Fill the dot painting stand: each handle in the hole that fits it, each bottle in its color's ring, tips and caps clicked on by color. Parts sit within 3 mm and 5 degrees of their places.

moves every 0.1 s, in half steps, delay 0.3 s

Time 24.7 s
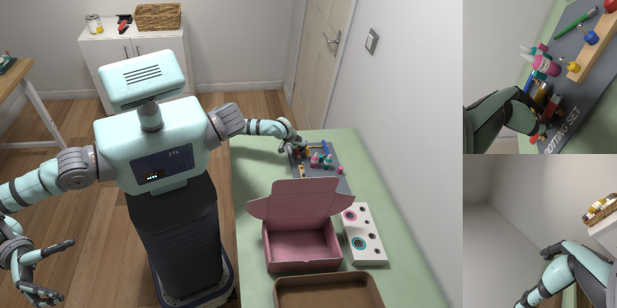C546 R419636308599490511511502401081t513490603i518589604m503590605e317673359 L569744491499596529400500496004t513473605i513449606m505463562e476710497

L500474498t501488496
L502484500i502511496m500500497
hold
hold
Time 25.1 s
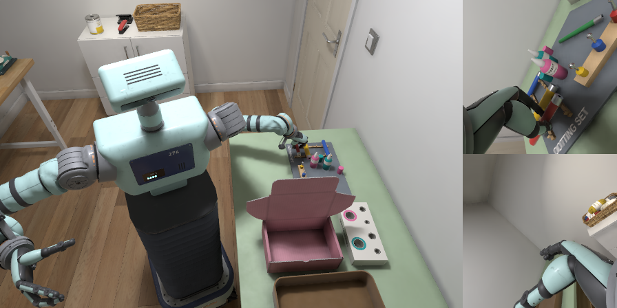C546 R419636308599490511511502401081t513490603i518589604m503590605e317673359 L569739491499596529400500496004t513473605i513451606m505463559e477709499

Lm500500498
L502494502
L512472507498500502500
L523448514494502504500m500500498
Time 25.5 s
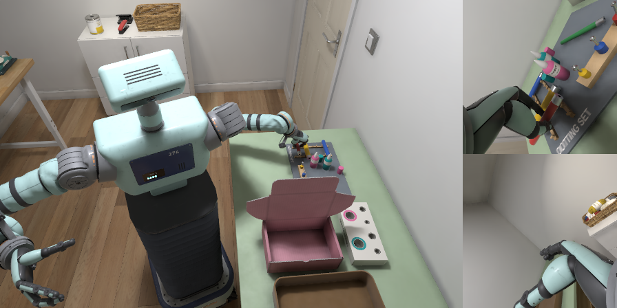C546 R419636308599490511511502401081t513490603i518589604m503590605e317673359 L569738491499596529400500496004t513473605i513451606m505463556e477708499

L545432517490504503500
L562424508484504505500
L556430472479506507500
L541444433475508506500
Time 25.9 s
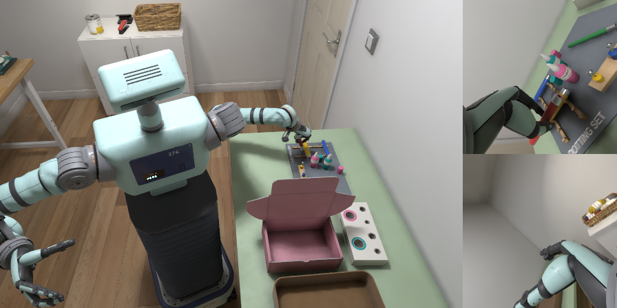C546 R419636308599490511511502401081t513490603i518589604m503590605e317673359 L573731493498597526400499497004t513473605i513451606m505463554e481704503

L531462410473508506500e566480505
L523472401473508506500e562490496
L519478399473508506500e563492491
L517480397473508508500e563496487
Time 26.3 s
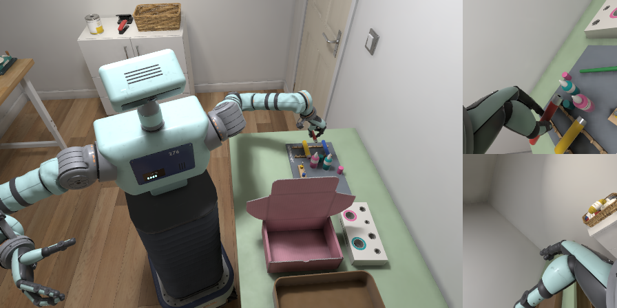C546 R420636308599490511511502401081t513490603i518589604m503590605e317673359 L584717484494599510400494503004t513473604i513451606m505463553e498692511

L513480397471508508500
L513480397471510508500
L515480399471510508500
L519480399469508508500e561512464
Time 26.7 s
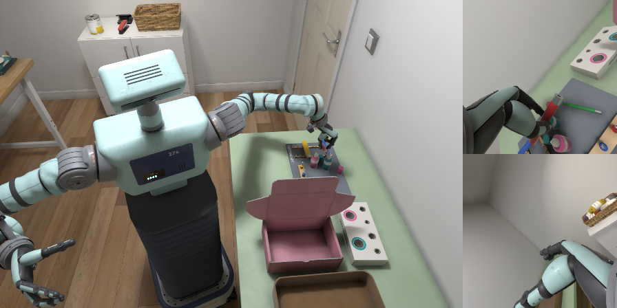C546 R420636308599490511511502401081t513490603i518589604m503590605e317673359 L588713460489599491401490510004t513473604i513451606m505463553e512690509

L527480400469508508500e561522456
L533480400470510506500e562520450
L535480402470510506500t502488496m500499499e560518446
L537478404469508508500e558520440
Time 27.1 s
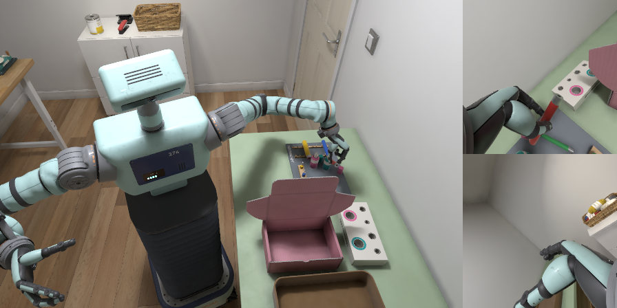C546 R420636308599490511511502401081t513490603i518589604m503590605e317673359 L592709437481594471403487520004t513473604i513451606m505463553e526690504

L539480405469508508500
L541480403470508506500
L541480403470508506500
L539480403468508506500e542522419
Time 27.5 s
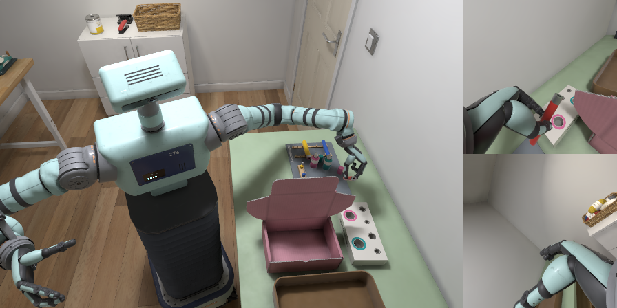C546 R420636308599490511511502401081t513490603i518589604m503590605e317674359 L600704415472584452406486530004t513473604i513451606m506462553e540694492

L539480403468508506500e539524411
L539484405469508508500e535520408
L539500407469508508500e525526404
L536518414468508506500
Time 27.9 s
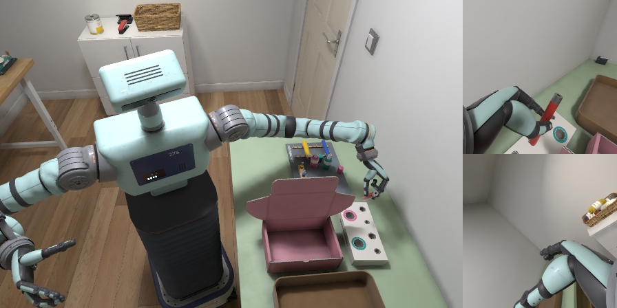C546 R420636308599490511511502401081t513490603i518589604m503590605e317673359 L609700392464569437409488540004t513473604i513451606m506462553e551696476

L527546434470508506500
L515572457473506506500
L506584478480504505500
L501584492484502503500
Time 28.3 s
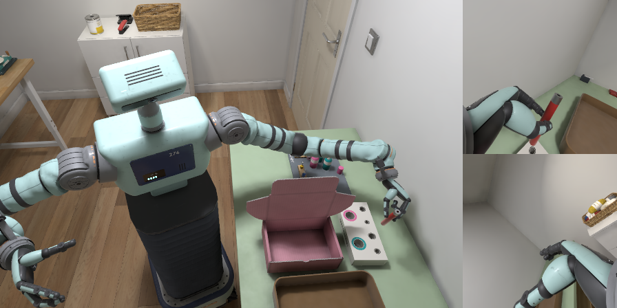C546 R420636308599490511511502401081t513490603i518589604m503590605e317673359 L618701373454550426413493549004t513473604i513451606m506462553e558701455

L498574498488502503500
L498560500492502501500
L498534500
L498510502498500500500
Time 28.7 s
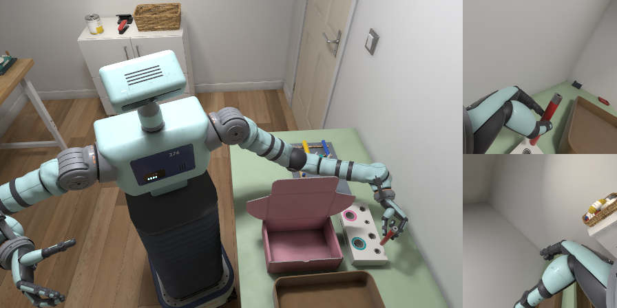C546 R420636308599490511511502401081t513490603i518589604m503590605e317674359 L619719368450537422415497553004t513473604i513451606m506462553e554709443

hold
L498496502
hold
hold
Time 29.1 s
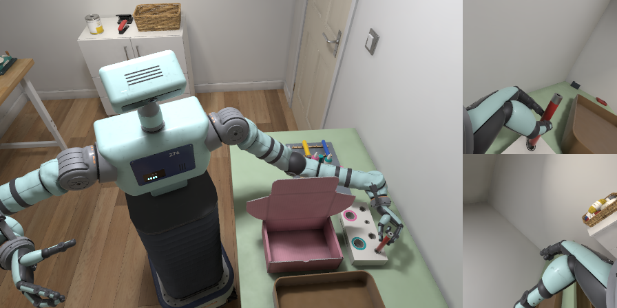C546 R420636308599490511511502401081t513490603i518589604m503590605e317673359 L619725368449534421416498554004t513473604i513451606m506462553e553711440

L498496502
L496494504
hold
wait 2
L500502500498500498500
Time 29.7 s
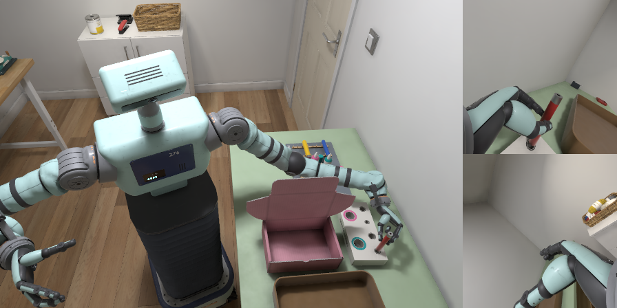C546 R420636308599490511511502401081t513490603i518589604m503590605e317673359 L619725368449534421416498554004t513473604i513451606m506462553e553711440

L500508498496500496500
L498510500
L498508502
L498506502
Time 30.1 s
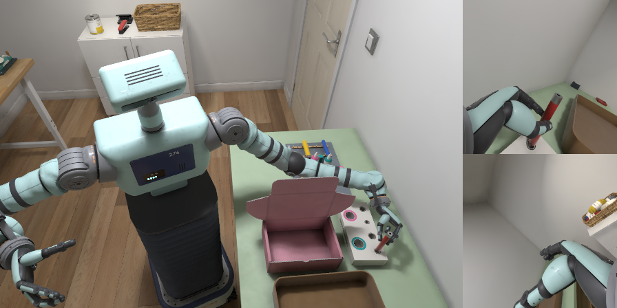C546 R420636308599490511511502401081t513490603i518589604m503590605e317673359 L619726368449534421416500554004t513473604i513451606m506462553e553711440

L498506502
hold
hold
hold
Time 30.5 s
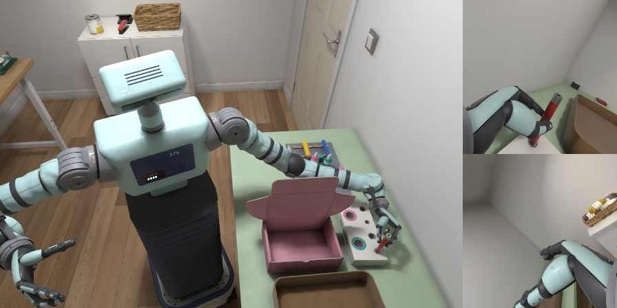C546 R420636308599490511511502401081t513490603i518589604m503590605e317673359 L619728368450533420416501554004t513473604i513451606m506462553e552712439

L500506502
L498516502
L498520500
L498520500
L498514502
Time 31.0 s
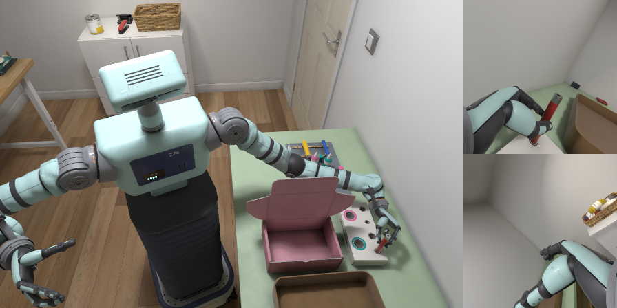C546 R420636308599490511511502401081t513490603i518589604m503590605e317673359 L619730368450534420416501554004t513473604i513451606m506462553e552712438

L500508502
hold
hold
hold
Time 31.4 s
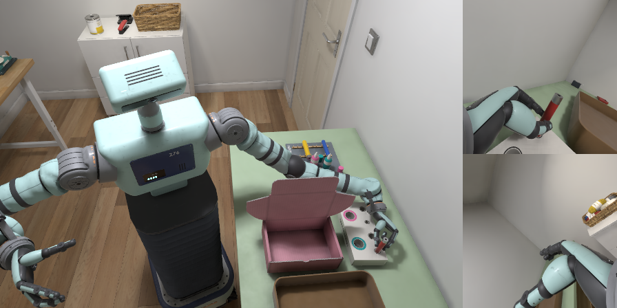C546 R420636308599490511511502401081t513490603i518589604m503590605e317673359 L619735368449533420416501554004t513473604i513451606m506462553e553711436

L498498502t501494498i501505498
L498500502t501500500i500501500
Lt500501500i500499500
Lt500502500i500499500
Lt499502500i499498500
Lt499503500i499497500
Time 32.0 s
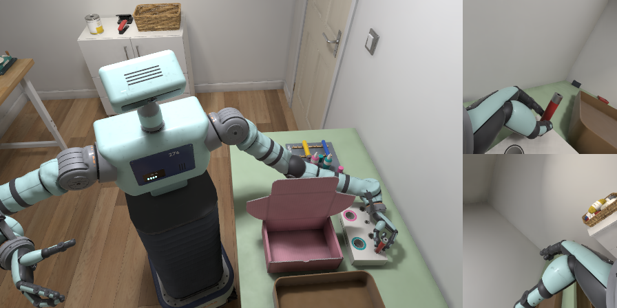C546 R420636308599490511511502401081t513490603i518589604m503590605e317673359 L619735368450534420416501554006t514474605i513449606m506462553e553711436

Lt499508500i499491500m500501504
Lt499513500i500486500m500501503
Lt499515500i500484500m500501506
Lm500500505
Lt500506500m500500505
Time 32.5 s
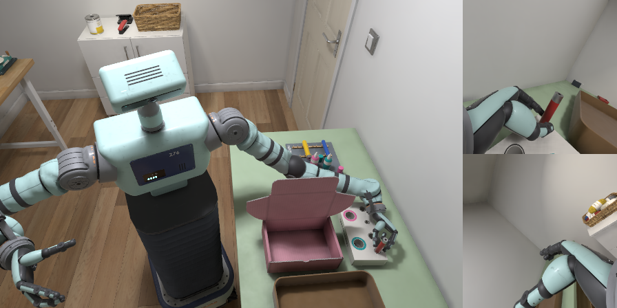C546 R420636308599490511511502401081t513490603i518589604m503590605e317673359 L619735368450534420416501554011t514478605i513446606m506462553e553711436

Lm500500504
hold
hold
hold
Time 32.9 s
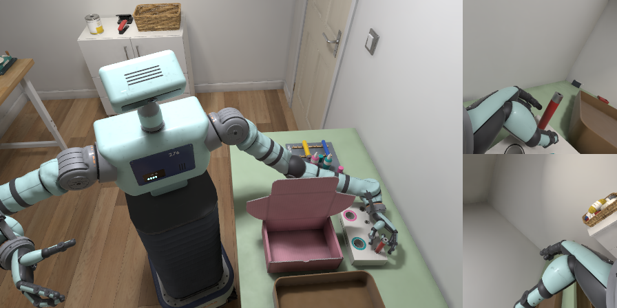C546 R420636308599490511511502401081t513490603i518589604m503590605e317673359 L619735368450534420416501554032t512491605i513430606m506463560e553711436

L500494502
L502480504
L503456510
L502440526502498498500
L497434546508496497500
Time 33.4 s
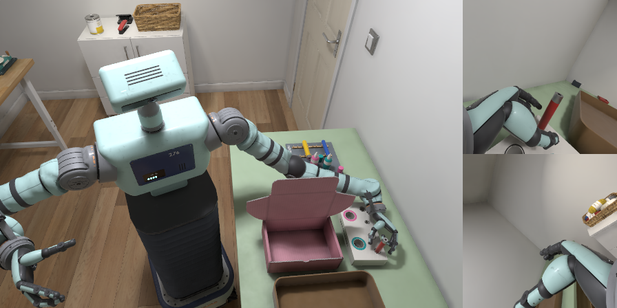C546 R420636308599490511511502401081t513490603i518589604m503590605e317674359 L619735368450534420416501554033t513492605i513430606m506463562e553711437

L485444567516494495500
L472464586525490492500e473506598
L465480596531488488500e464502604
L465488596533488488500e465492602
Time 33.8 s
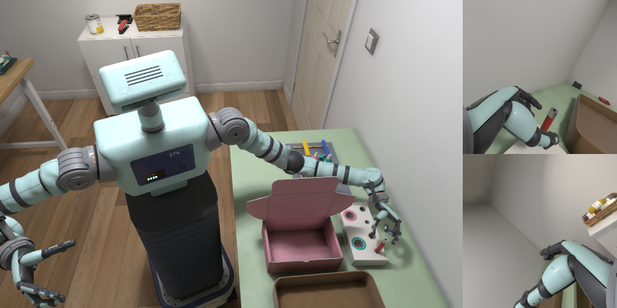C546 R420636308599490511511502401081t513490603i518589604m503590605e317674359 L619723376452539421414499551033t513492605i513430606m506463562e551712450

L465490594533490488500e465482596
L465490594533490488500e461476589
L465490596533488488500
L467490596533488488500
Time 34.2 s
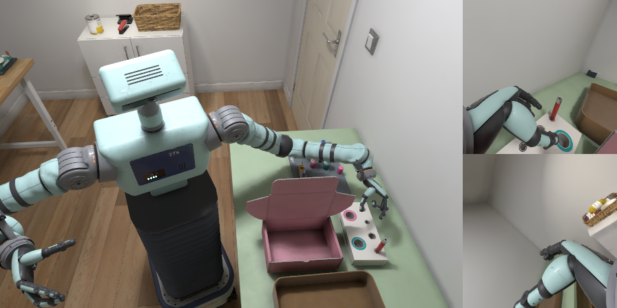C546 R420636308599490511511502401081t513490603i518589604m503590605e317674359 L613720394463558428410496543033t513492605i513430606m506463562e545712468

L467492594533488488500
L467492594533488488500e451472563
L467492596533488488500e450472557
L469492596535488488500e448470554
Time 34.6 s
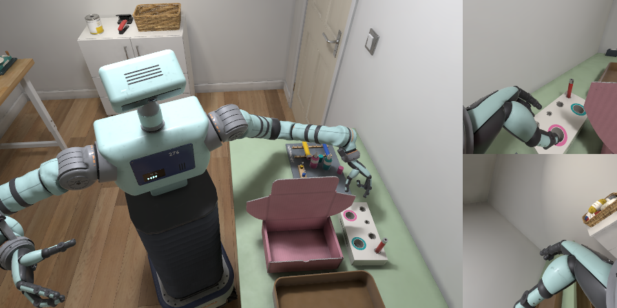C546 R420636308599490511511502401081t513490603i518589604m503590605e317673359 L606719415475578442406495533033t513492605i513430606m506463562e536705487

L471492594535488488500e448470548
L473492594533488488500e447472542
L477492599535486488500e447476536
L483494601535486488500
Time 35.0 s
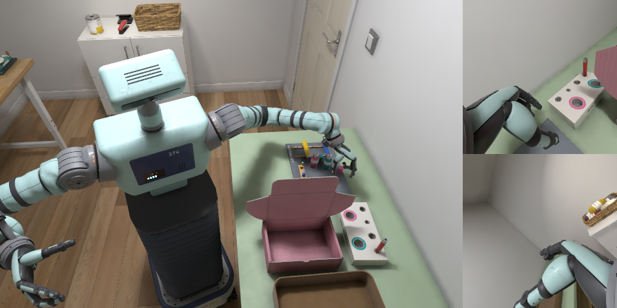C546 R420636308599490511511502401081t513490603i518589604m503590605e317673359 L598718438490593464402498521033t513492605i513430606m506463562e521698502

L487494601535488488500
L491494604535486488500
L490496606533486488500e449500510
L490500606533486486500e448532492
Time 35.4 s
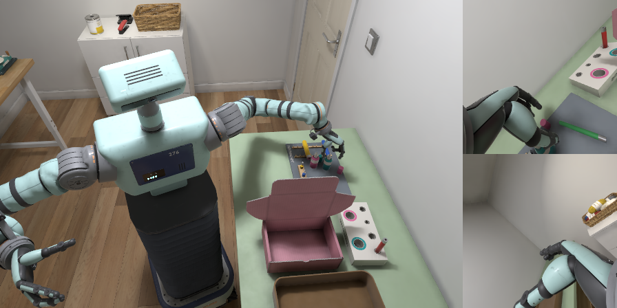C546 R420636308599490511511502401081t513490603i518589604m503590605e317673359 L594717458500599486401502512033t513492605i513430606m506463562e512694508

L483512595535486486500e445544484
L471530574535486488500e439544480
L457546545533488490500e434548471
L447560514527490492500e430550463
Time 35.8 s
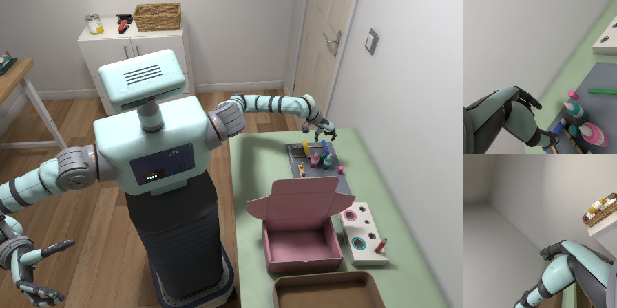C546 R420636308599490511511502401081t513490603i518589604m503590605e317673359 L592716481510599511401510504033t513492605i513430606m506463562e501695510

L456564495521490491500e442542464
L478562492517492493500
L494546498510496497500
L500522498
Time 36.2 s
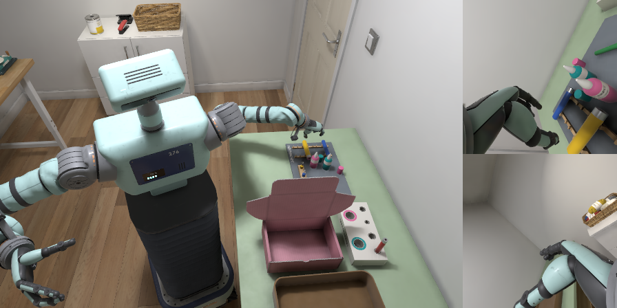C546 R420636308599490511511502401081t513490603i518589604m503590605e317673359 L583726493516593535402517498033t513492605i513430606m506463562e486705504

hold
hold
hold
hold
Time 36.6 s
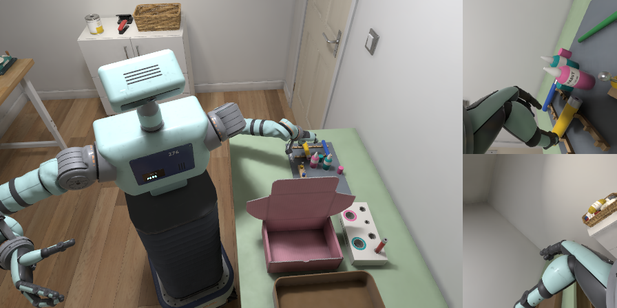C546 R420636308599490511511502401081t513490603i518589604m503590605e317673359 L580735492517589543402521496033t513492605i513430606m506463562e481710498

hold
L502498502
hold
L502500500502500500500
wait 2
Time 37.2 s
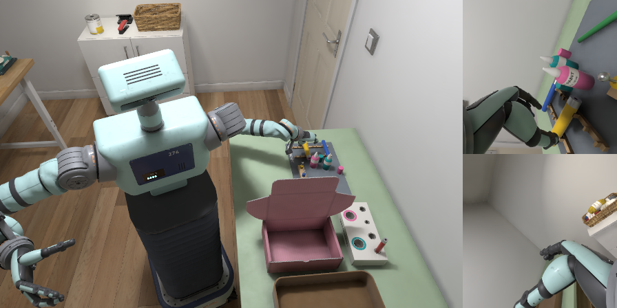C546 R419636308599490511511502401081t513490603i518589604m503590605e317673359 L580736492517589543402521496033t513492605i513430606m506463562e481710498

L500510500t500497500i500501500
L500524500t500495500i500503500
L500530500
L500528498t500495500i500504500
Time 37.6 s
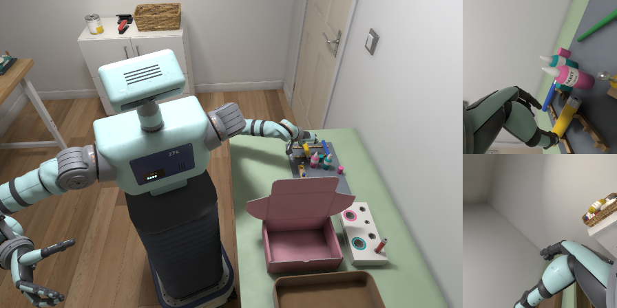C546 R419636308599490511511502401081t513490603i518589604m503590605e317673359 L580736492517588543402521496033t513492605i513430606m506463562e482711498

L500524500t500496500i500505500
L502516500t500496500i500506500
L502510500t500496500i500506500
L500506500t500496500i500507500
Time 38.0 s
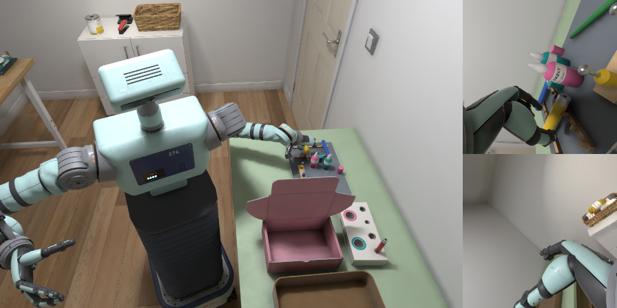C546 R419636308599490511511502401081t513490603i518589604m503590605e317673359 L580742491517588543402521496027t513488605i513433606m506463562e480713496

Lt500496500i500507500
Lt500496500i500507500
Lt499495500i500508500
Lt500495500i501508500
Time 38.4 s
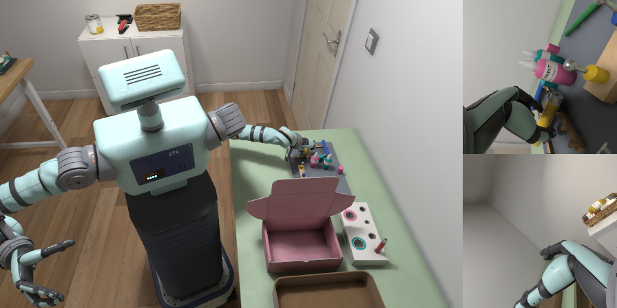C546 R419636308599490511511502401081t513490603i518589604m503590605e317673359 L580745491517588543402521496018t513483605i513441606m506463562e480714495

Lt499495500i500503499
Lt500495500
L500494500t500497499i501508498
L500486500t501494498i502512497m500500499
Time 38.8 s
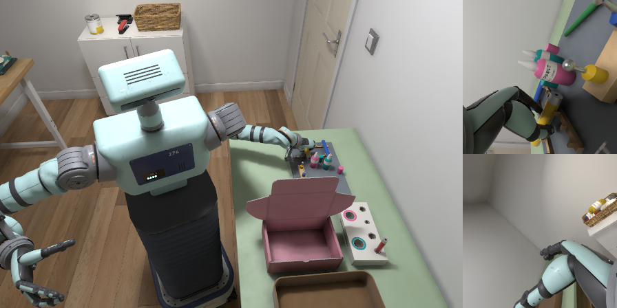C546 R419636308599490511511502401081t513490603i518589604m503590605e317673359 L580745491517588543402521496011t513478605i513446607m506463562e480714495

L500476502t501490497i503516496m500500497
L500470502t501488496
L500470500i502513496m500500497
L502474500t501488497m500500497
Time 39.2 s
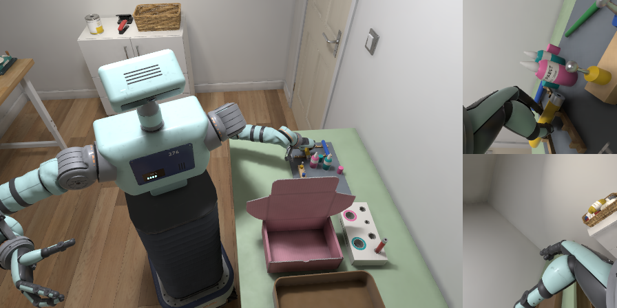C546 R419636308599490511511502401081t513490603i518589604m503590605e317673359 L580744491517588543402521496009t513477605i513448606m506463562e480713495

hold
L500494500
Lm500500497
hold
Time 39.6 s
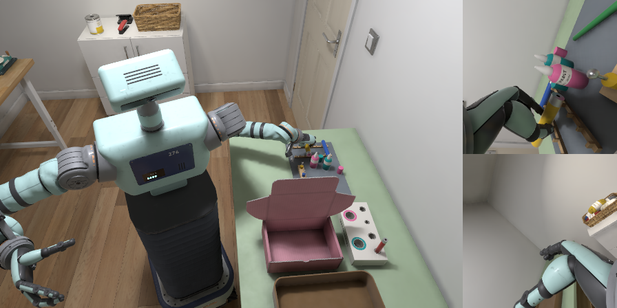C546 R419636308599490511511502401081t513490603i518589604m503590605e317673359 L581738491517588543402521496009t513478604i514450606m506463558e481712497

L502494502
L512472507496502502500m500500498
L525448512492504503500
L545432511488506505500
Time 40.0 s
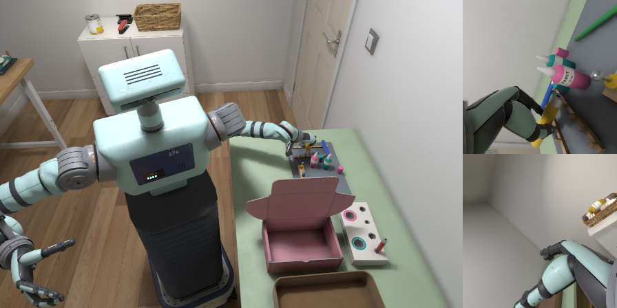C546 R419636308599490511511502401081t513490603i518589604m503590605e317673359 L580738491517588543402521496009t513478605i514450606m506463555e481712497

L560424500481506509500
L551432464475510510500e580448534
L533446426469512512500
L521464407469514512500
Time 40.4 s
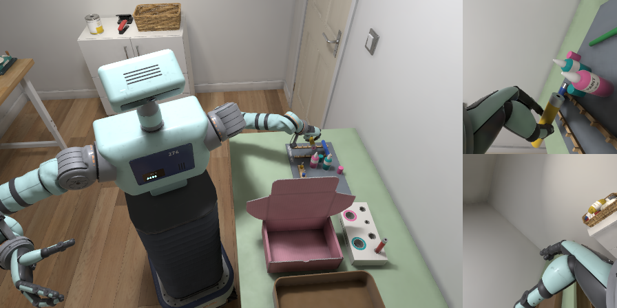C546 R419636308599490511511502401081t513490603i518589604m503590605e317673359 L588726493516592536402517498009t513478605i514450606m506463553e494703505

L513478399469514512500
L509484396467514512500
L507486396467514514500
L509488398467512514500e554504480
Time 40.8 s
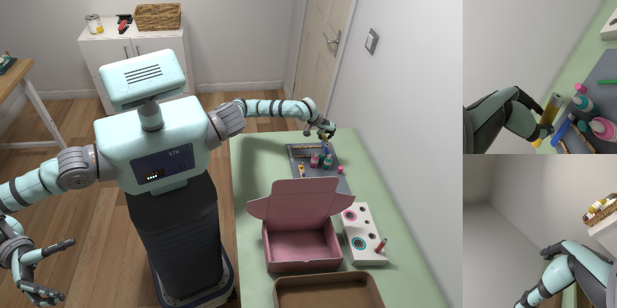C546 R420636308599490511511502401081t513490603i518589604m503590605e317673359 L595716476509599513400509504009t513478605i514450606m506463553e508696507

L513488401467512512500e554510472
L519486403465514512500e556508468
L525486406465514514500e557510464
L529488406467514514500t502487497i501512496m500499499e559514454
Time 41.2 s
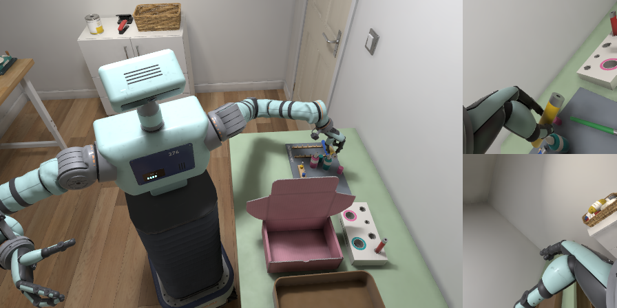C546 R420636308599490511511502401081t513490603i518589604m503590605e317673359 L597714453500599489401501512009t513478605i514450606m506463553e521696503

L533486406467514512500e556516450
L535488408467514512500e552518446
L535488408465512512500e550518439
L535488406465512512500e549520433
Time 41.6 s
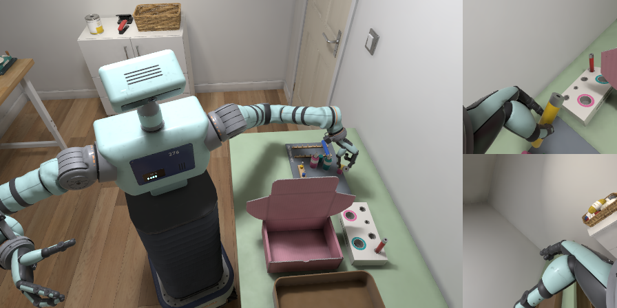C546 R420636308599490511511502401081t513490603i518589604m503590605e317673359 L602711433489594468403496522009t513478605i513450606m506463553e531698497

L533488406467512512500e545520427
L533490408467512512500e542518423
L535494410467514512500e538518417
L532508416467512512500
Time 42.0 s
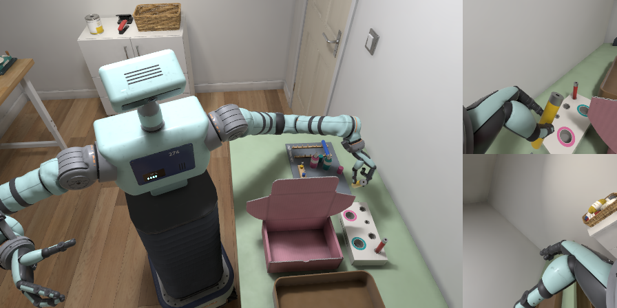C546 R420636308599490511511502401081t513490603i518589604m503590605e317673359 L609709412476582447406494534009t513478605i513450606m506462553e543701484

L527524426467512512500
L520550443469512510500
L513570463471510510500
L505572480479506509500
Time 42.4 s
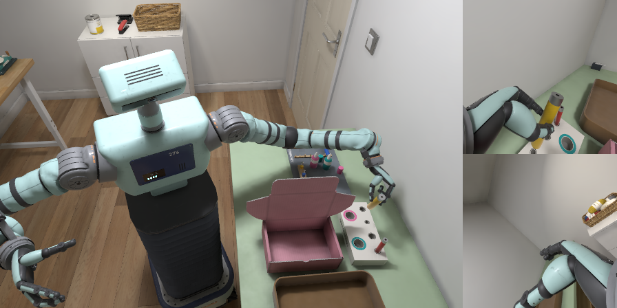C546 R420636308599490511511502401081t513490603i518589604m503590605e317673359 L616708392462563433411494545009t513478605i513450606m506462553e552704466

L501562492486504505500
L498534500
hold
L496500502
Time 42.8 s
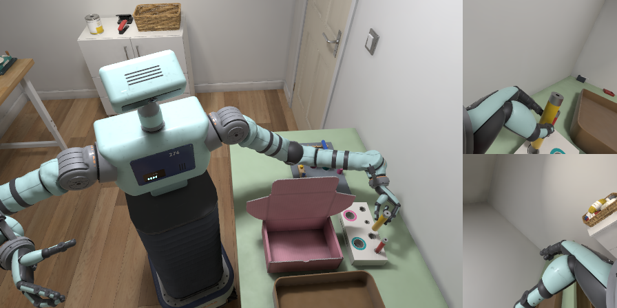C546 R420636308599490511511502401081t513490603i518589604m503590605e317673359 L620720383452545425415497553009t513478605i513450606m506462553e553710451

hold
L498498500
L498502500496500496500
L498508500492500493500
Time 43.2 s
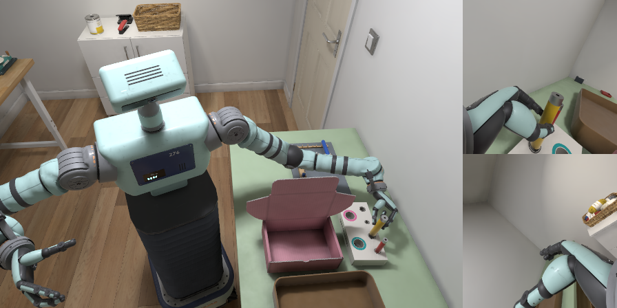C546 R420636308599490511511502401081t513490603i518589604m503590605e317673359 L620725382451542424416498554009t513478605i513450606m506462553e552711449

L498508500494500496500
L498506500
L498508502498500500500
L498506502
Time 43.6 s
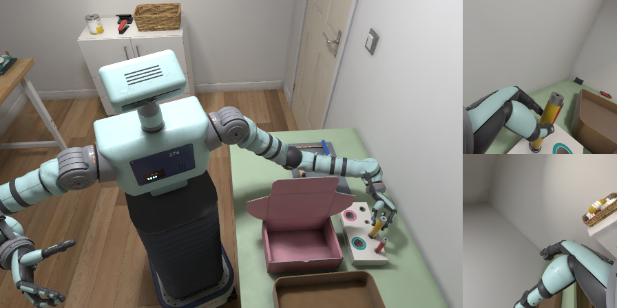C546 R420636308599490511511502401081t513490603i518589604m503590605e317673359 L620726382452542423416502554009t513478605i513450606m506462553e551712448

L498502502
hold
hold
hold
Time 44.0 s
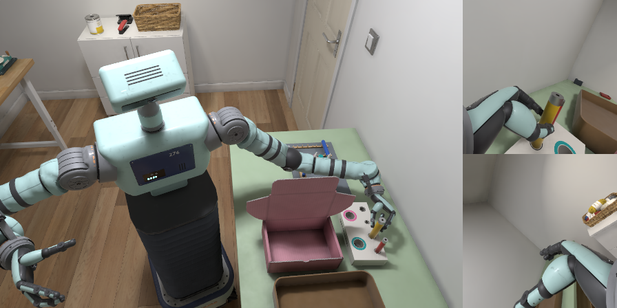C546 R420636308599490511511502401081t513490603i518589604m503590605e317673359 L619729382452541422416503554009t514478605i513450606m506462553e551713447

hold
hold
L498496502
L496496502
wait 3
L500506502500500502500
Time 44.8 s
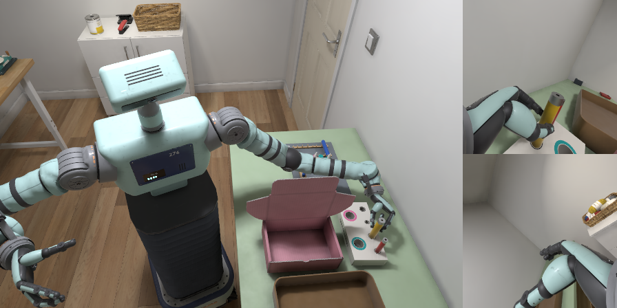C546 R420636308599490511511502401081t513490603i518589604m503590605e317673359 L619729382452541422416503554009t513478605i513450606m506462553e550713447

L498514502498500504500
L498518500
L498520500
L498514502
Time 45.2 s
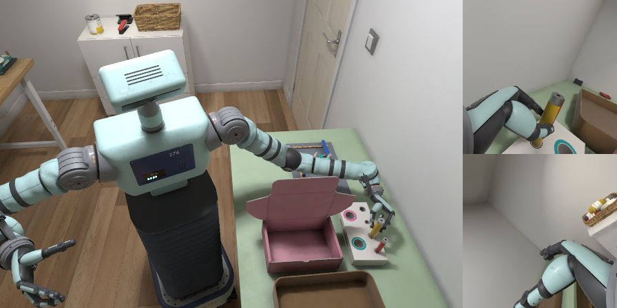C546 R420636308599490511511502401081t513490603i518589604m503590605e317673359 L619730382452540422416503554009t513478605i513450606m506462553e551713447

L500508502
hold
L498498502
hold
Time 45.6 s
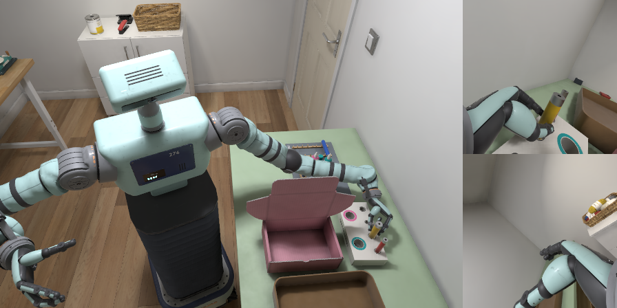C546 R420636308599490511511502401081t513490603i518589604m503590605e317673359 L619734382451539422416502554009t513478605i513450606m506462553e551713445

hold
Lt500491498i502509497
Lt500497499i501503499
L500498502t500501500i500499500
Lt500501500
L498498500t500502500i499498500
